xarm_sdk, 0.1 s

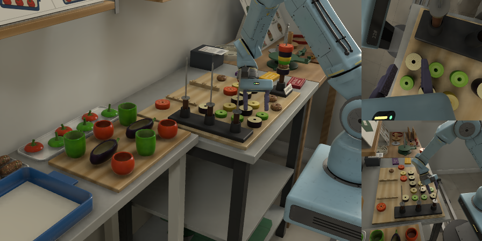R 415 -85 74, -30 54 -79, 88 48 0, 54. Camera -20 1098 636, 45 -78 -45, -86 -51 2
arm.set_servo_cartesian([414.7, -85.1, 74.2, -179.7, -38.0, 118.5])
arm.set_gripper_position(634)

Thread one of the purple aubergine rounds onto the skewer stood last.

arm.set_servo_cartesian([414.3, -82.9, 62.2, -179.7, -38.0, 118.5])
